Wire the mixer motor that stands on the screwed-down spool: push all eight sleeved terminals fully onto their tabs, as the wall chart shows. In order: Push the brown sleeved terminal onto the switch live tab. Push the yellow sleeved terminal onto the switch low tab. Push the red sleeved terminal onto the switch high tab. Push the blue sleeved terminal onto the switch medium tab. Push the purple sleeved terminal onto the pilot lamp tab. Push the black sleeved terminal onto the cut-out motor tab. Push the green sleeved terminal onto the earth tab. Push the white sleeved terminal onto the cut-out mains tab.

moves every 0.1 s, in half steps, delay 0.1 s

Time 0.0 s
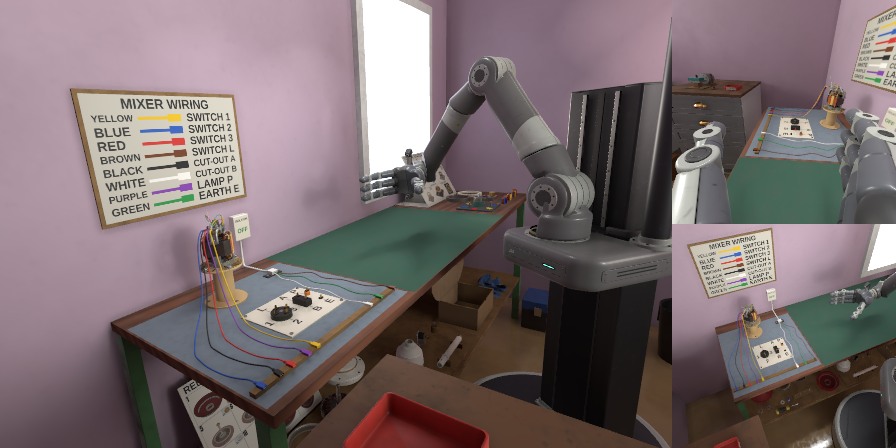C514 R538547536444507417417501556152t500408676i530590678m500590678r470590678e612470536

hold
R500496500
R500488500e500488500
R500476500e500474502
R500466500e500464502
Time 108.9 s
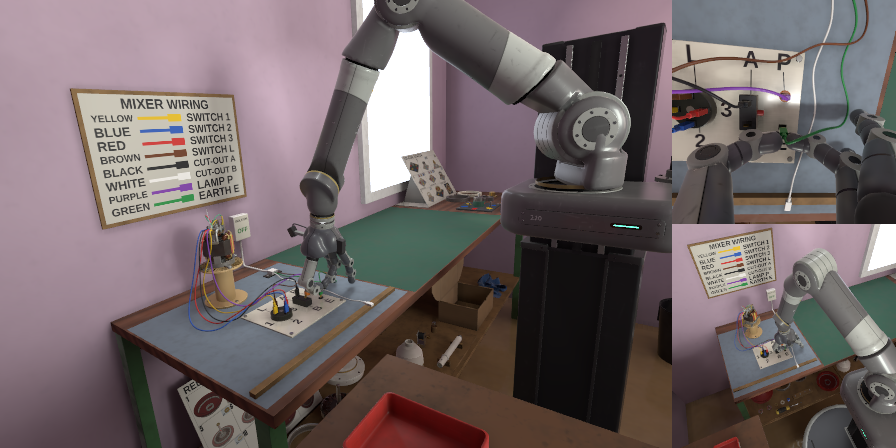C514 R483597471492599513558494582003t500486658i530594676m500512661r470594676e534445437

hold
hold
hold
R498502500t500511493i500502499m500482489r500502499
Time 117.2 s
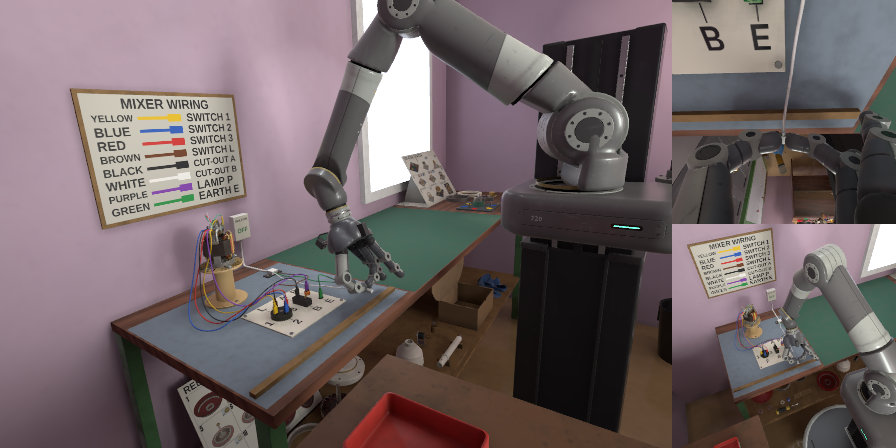C514 R511592456530593477565498576003t500485658i530604672m500511660r470603674e537445448

hold
Ri500500499
hold
Ri500500499m500489494
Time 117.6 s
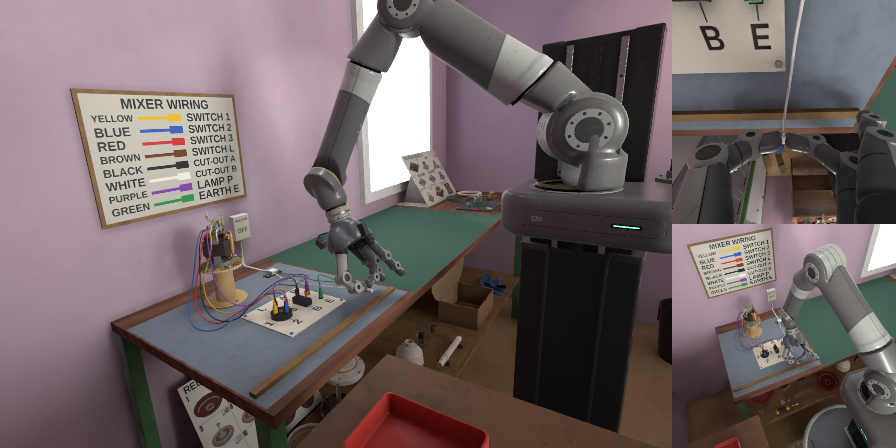C514 R511592456530593477565498576003t500485658i530602674m500511660r470608671e537445448

Ri500496502
Ri500493503
hold
R500496500502500502500
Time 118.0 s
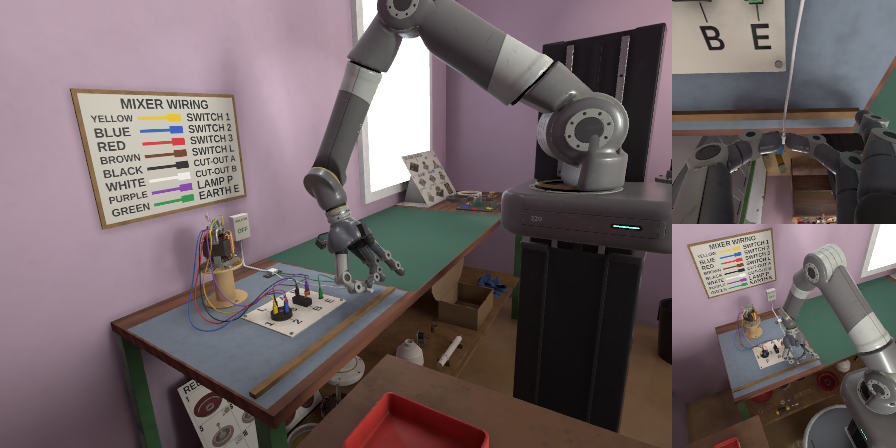C514 R511592456530593477565498576003t500485658i530597675m500511660r470608671e537445448

R498482500509500512500e527466490
R494468499519500525500
R482460498522498530500
R467462499522496530500
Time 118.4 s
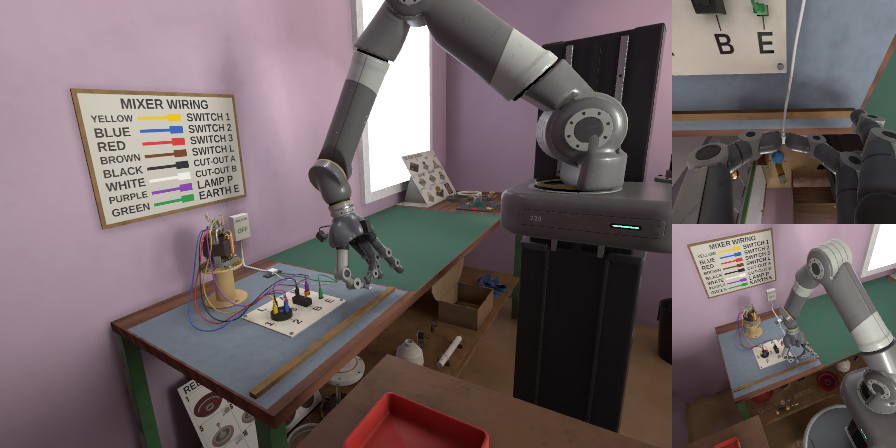C514 R509588456518597486565499576003t500485658i530595676m500511660r470608671e545435443

R455470500524498530500
R450476503524498530500
R448486504522498530500
R443496506522498530500
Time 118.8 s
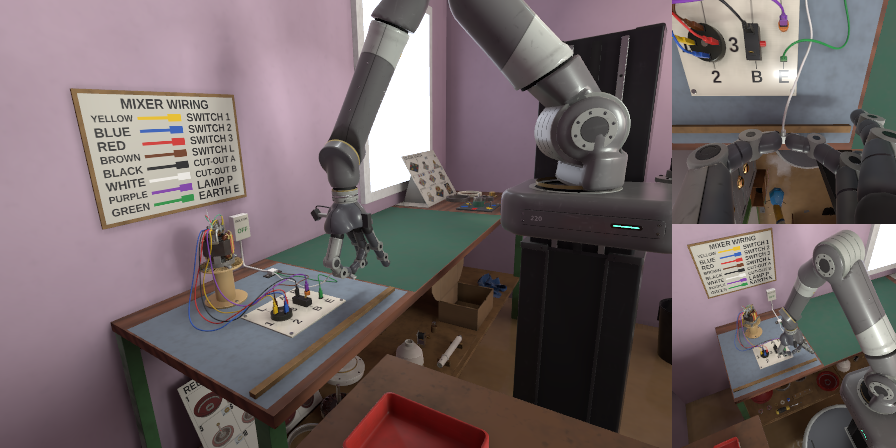C514 R498581457495600504563500578003t500485658i530595676m500511660r470608671e550429433

R443504506523498532500
R445508506523498532500
R447516508524498530500
R448522511524498530500
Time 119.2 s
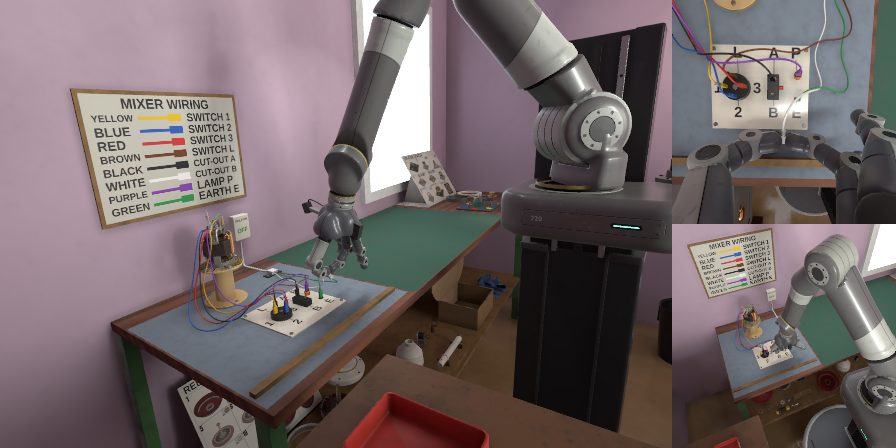C514 R485582459472594520562502579003t500485658i530595676m500511660r470608671e545432422

R455528510523498532500
R464530512525498532500
R475530513525498532500e449570425
R482528508523498532500e451576429
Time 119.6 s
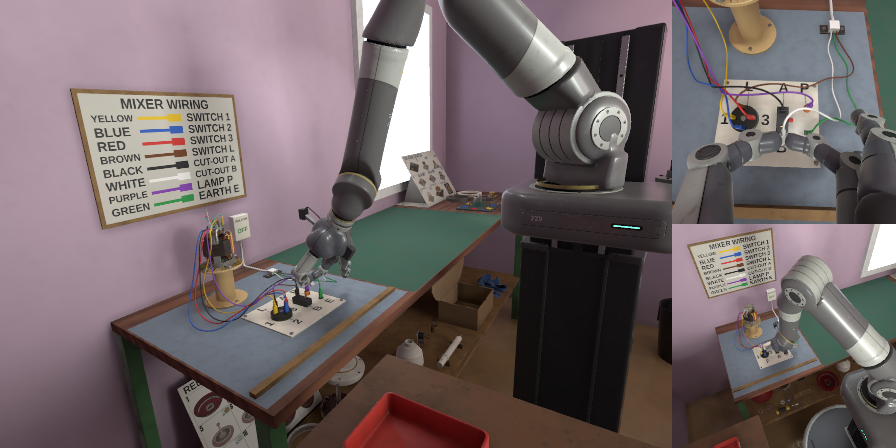C514 R475588462451580534560502580003t500485658i530595676m500511660r470608671e535444408

R490522506523498532500
R497516505524498530500
R502510502516498518500
hold
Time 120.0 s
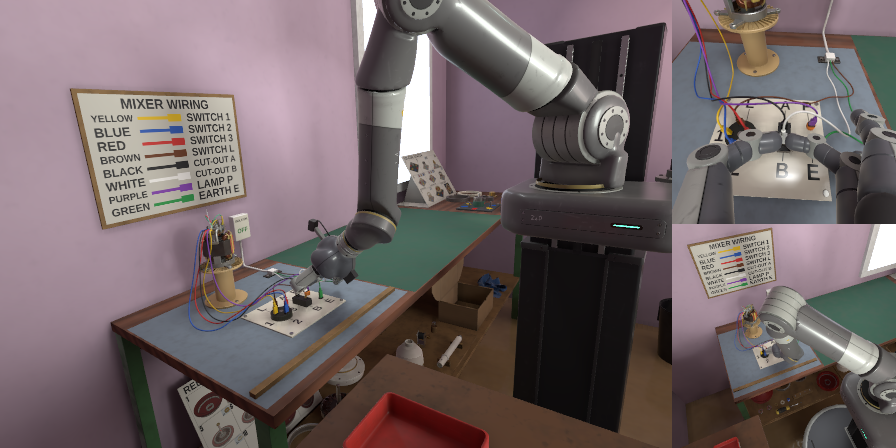C514 R473592463435562544558502582003t500485658i530595676m500511660r470608671e528457397

hold
hold
hold
R500502500
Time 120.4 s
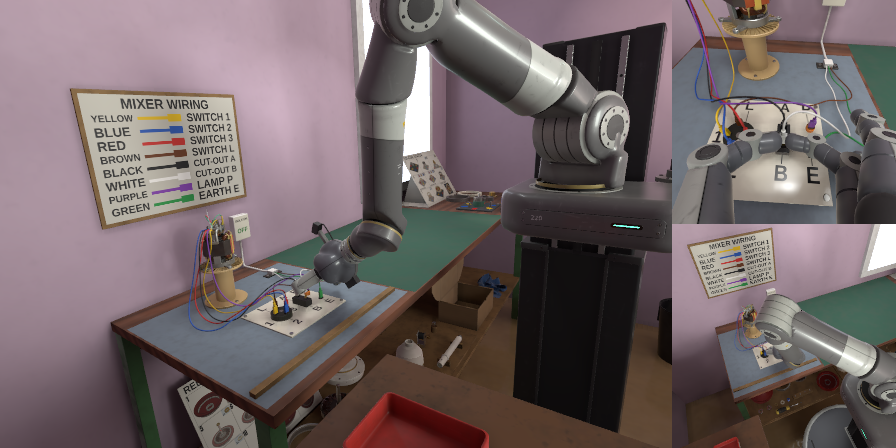C514 R473592463434560545558501582003t500485658i530595676m500511660r470608671e528458396

hold
hold
hold
R500504502
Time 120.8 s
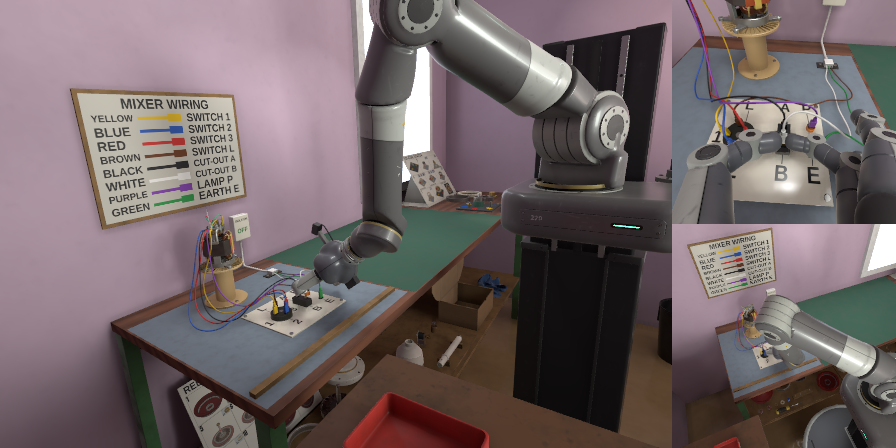C514 R473592463434560545558501582003t500485658i530595676m500511660r470608671e527459396

R500508502
R500510500
R500508498498500500500
R502504498
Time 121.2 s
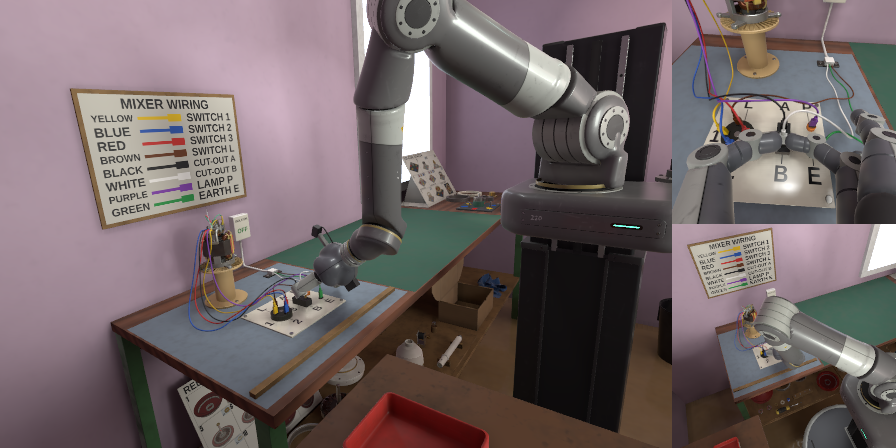C514 R473593463434560545558502582003t500485658i530595676m500512660r470608670e526460396

R505502497497500495500
R505502497491500486500
R505500497483500476500
R502498498480500471500
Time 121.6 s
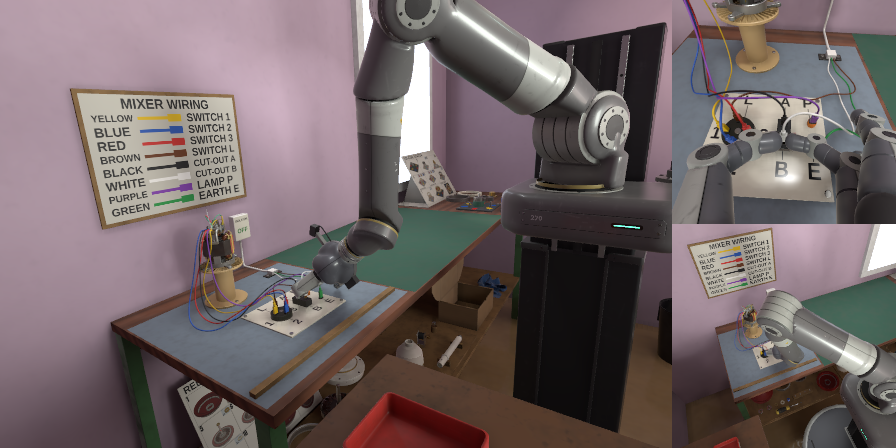C514 R474594463441570541558502581003t500485658i530595676m500512660r470608670e529454402

R500498500480500471500
R500498500482498471500
R500498500482498473500
R500498502480500473500
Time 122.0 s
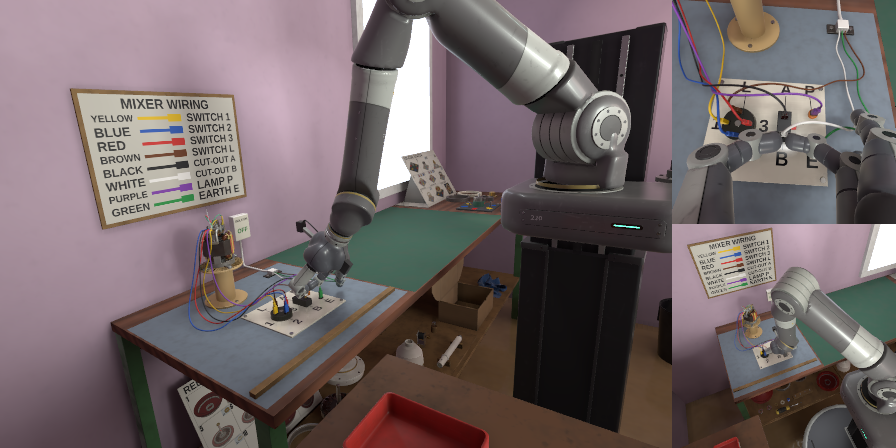C514 R474594462457585530558501582003t500485658i530595676m500512660r470608670e533444415

R500498502480500471500
R498498502482500471500
R498498502482500473500
R497498503480498473500
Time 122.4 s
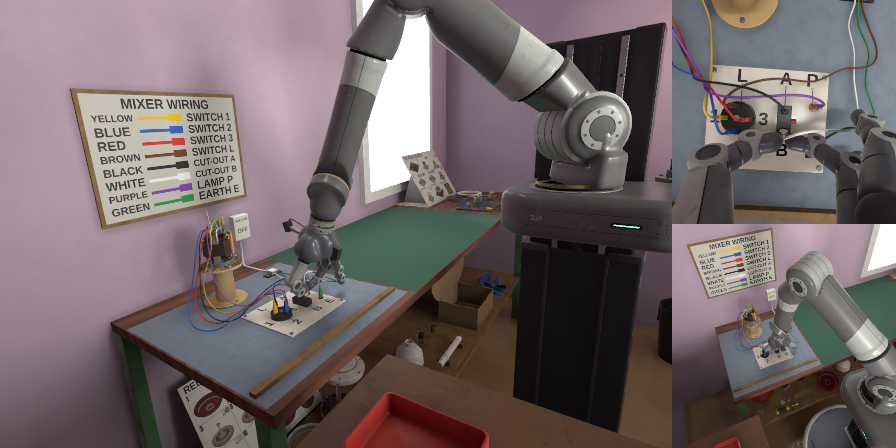C514 R474593462477596517558499581003t500485658i530595676m500512660r470608670e535442430

R497498503481498475500
R500500502487500485500
Rt500507496m500488493
hold
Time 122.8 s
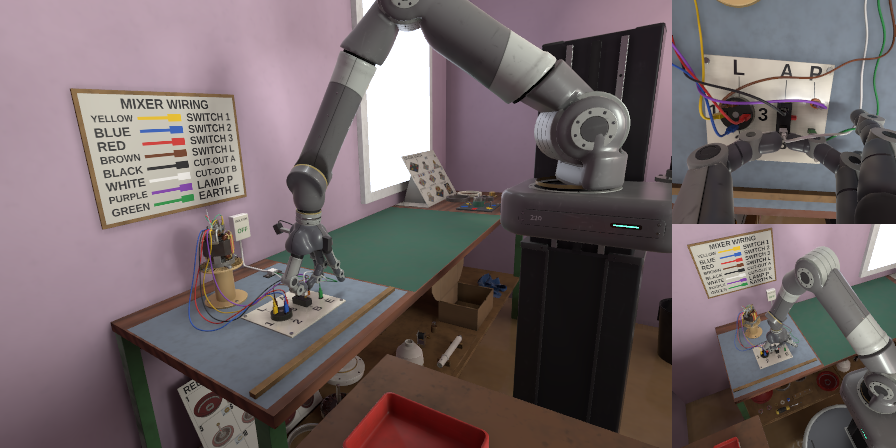C514 R474593463488599508558500582003t500486658i530595676m500512660r470608670e535443439

hold
hold
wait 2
R500502500t500511493i500502499m500482489r500501499
R500504500t500515491i500501500m500477485
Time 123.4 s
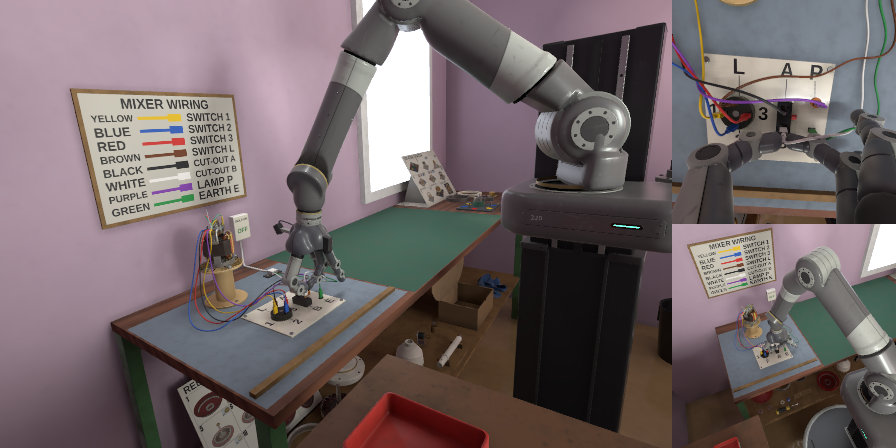C514 R474593463488599508558500582003t500486658i530595676m500512660r470608670e535443439

R500508500m500476484
R500514500i500499501
R500518500r500503498
R500524500
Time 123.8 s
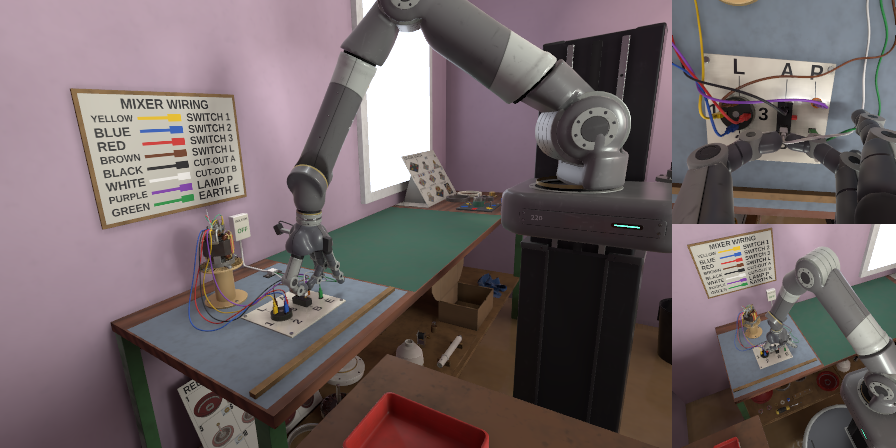C514 R474594462488599508558500582003t500486658i530596676m500512660r470604673e535444439

R500526500e490516508
R500526500e490516508
R500522500e491514504
Re491514502
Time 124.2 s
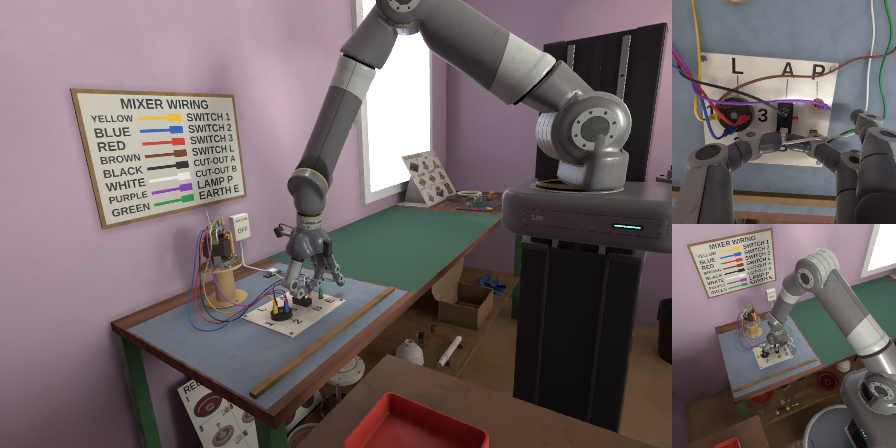C514 R474595462488599508558501582003t500486658i530595676m500512659r470604673e534445440

R500514500
R502508500
R500502500
R500496500
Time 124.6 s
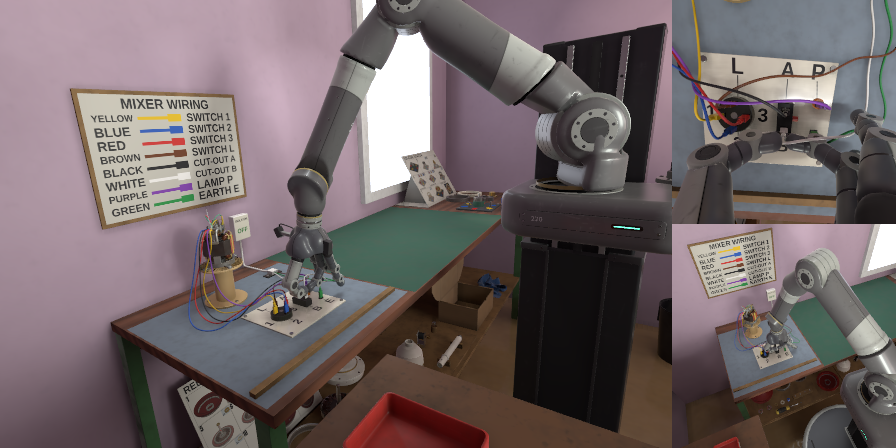C514 R474595462488599508558500582003t500486658i530595676m500512660r470605673e535445440

R500496500
Rt500516490i500499500
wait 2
Rt500516489m500475483
hold
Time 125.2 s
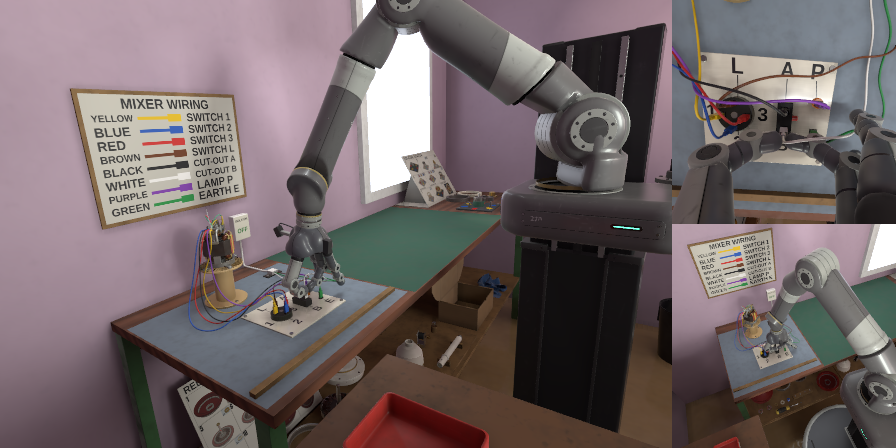C514 R474595462488599508558500582002t500486659i530594676m500511661r470605672e535445440

hold
Rt500515490i500503499m500477485r500505496
Rt500508494i500514493m500487492
R500498500t500500498i500526484m500499498r500513491
Rt500497499i500522486m500503499r500521483
Ri500516489m500504499r500520484
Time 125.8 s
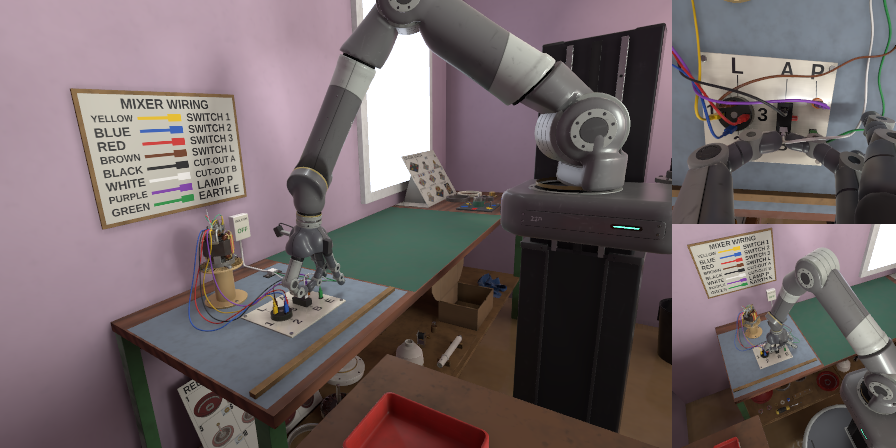C514 R474595462488599508558500582003t500485658i530615665m500512660r470612667e535444440

Ri500509492r500512490
Rr500507494
Ri500503497r500503497
Rm500500501r500504496
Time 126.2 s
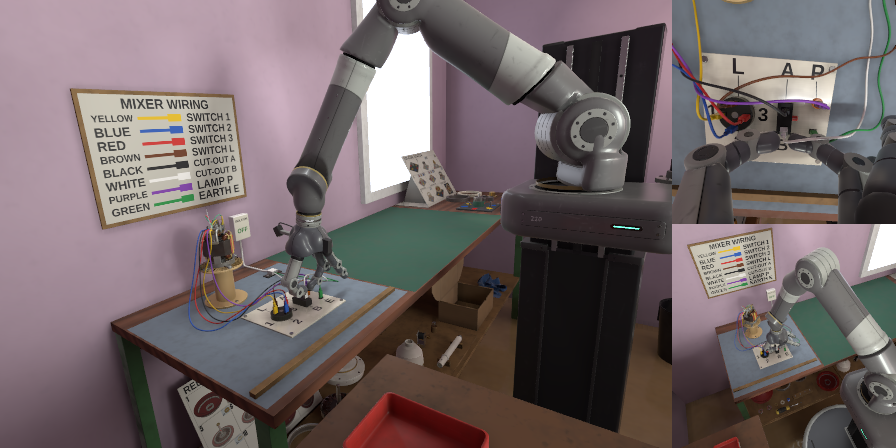C514 R474595462488599508558500582008t500483658i530624657m500515660r470623659e535444440

hold
Rr500505496
hold
Rm500500499
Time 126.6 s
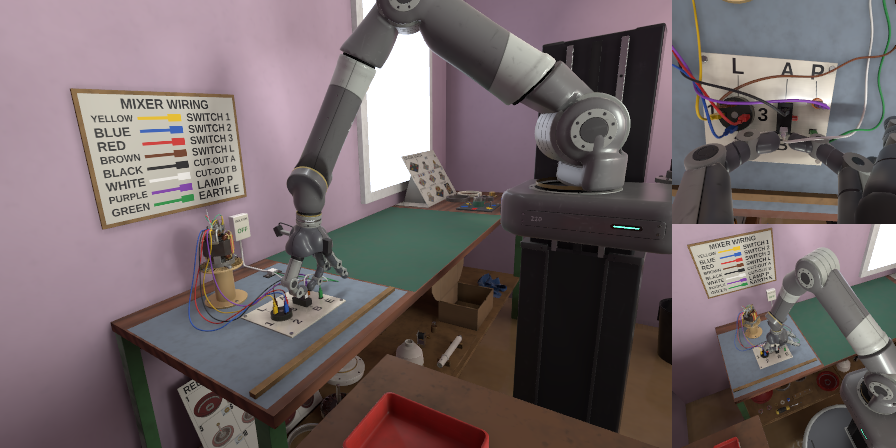C514 R474595462488599508558500582009t500483658i530625657m500515661r470624658e535444440

R502496498t500492500m500509499r500501499
R508488494t500489500m500511499
R518476486m500510500
R530464478
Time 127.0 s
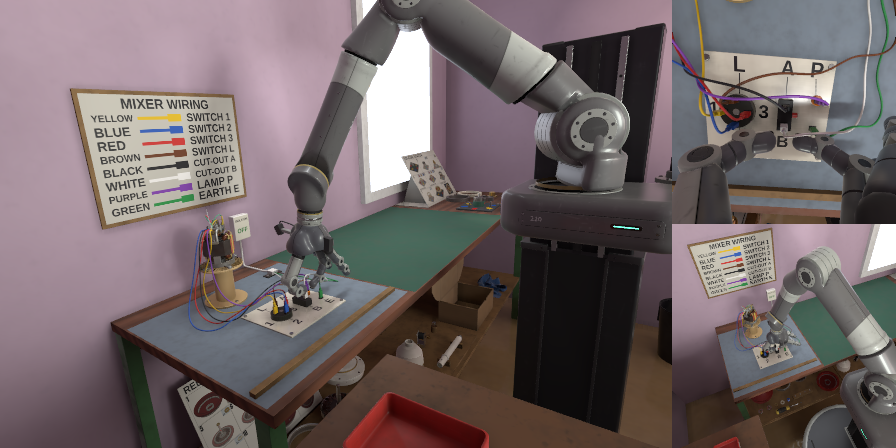C514 R476592461488599508558500582026t500475658i530625657m500524660r470625657e537442438

R537456472503500505500
R542450467509502512500
R541452464513502515500
R535460465513502515500
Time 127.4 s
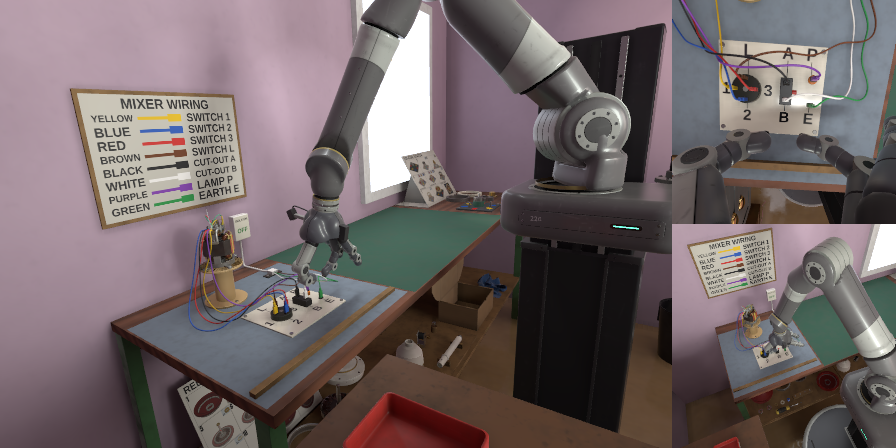C514 R484581454480597514558500581030t500472658i530625657m500526660r470625657e548430427

R529466470511502515500
R525472473511502513500
R521478478511502513500
R517482479509500512500
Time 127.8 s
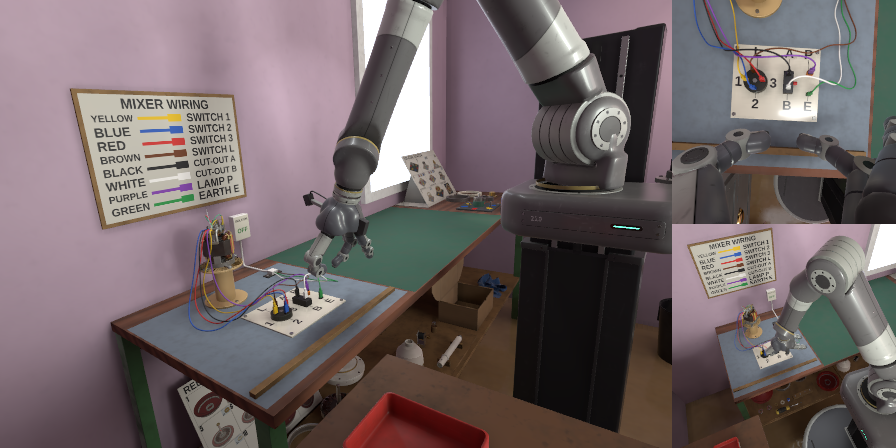C514 R490575448470593522559501581030t500472658i530625657m500526660r470625657e556425412

R514482483508500508500
R514482485
R509488486
R505496495
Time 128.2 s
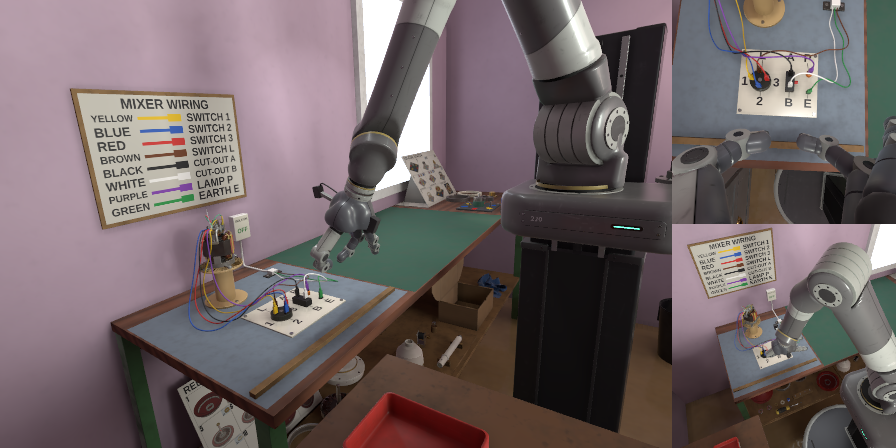C514 R493571444466591525559500581030t500472658i530625657m500526660r470625657e561423404

R500500500500500500500
hold
hold
hold
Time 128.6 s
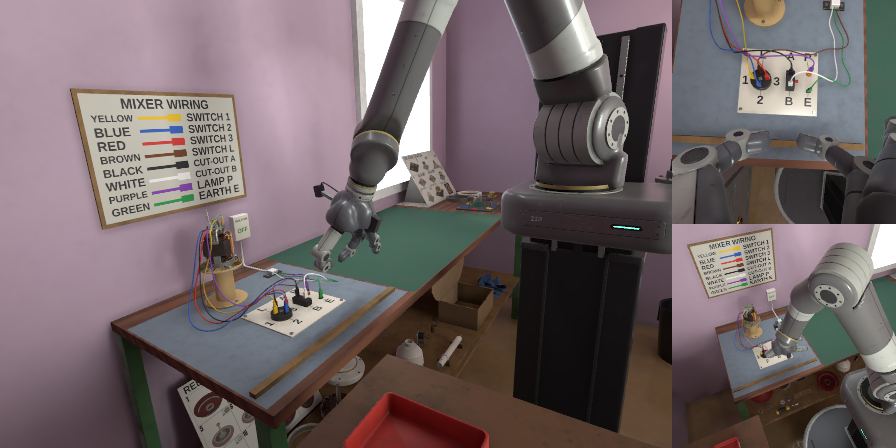C514 R493571444466591525559500581030t500472658i530625657m500526660r470625657e562423404

hold
hold
hold
hold
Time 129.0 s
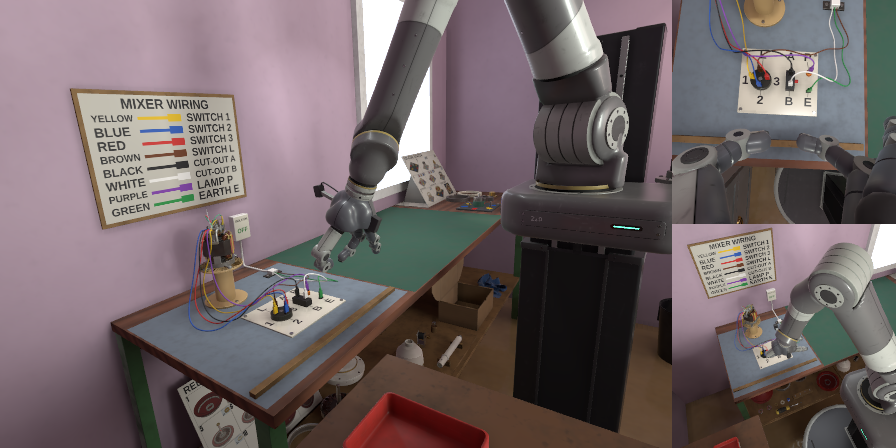C514 R493571444466591525559500581030t500472658i530625657m500526660r470625657e561423404

hold
hold
hold
hold
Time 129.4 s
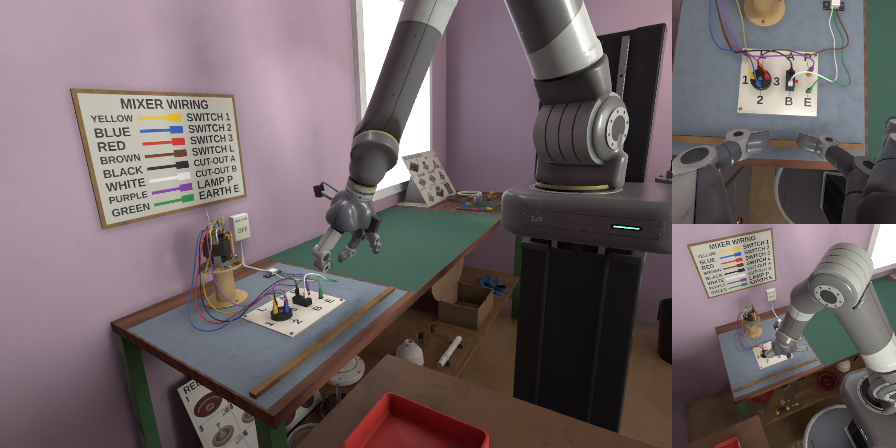C514 R493571444466591525559500581030t500472658i530625657m500526660r470625657e561423404

done
